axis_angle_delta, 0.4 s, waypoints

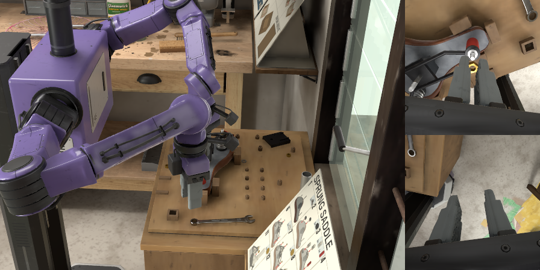R 409 -350 1038, 0 0 -100, 42 -91 0, 34. L 413 -52 957, 0 0 -100, -59 -81 0, 12. Base. Camera 490 -1301 1793, -5 85 -53, 100 6 1

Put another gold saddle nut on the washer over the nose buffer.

right position: 0.0 0.0 0.0
left position: 0.1 0.0 -2.4; rotation: -0.27 -0.11 -0.96 0.3; gripper: 0.8
base: 0.0 0.0 0.0
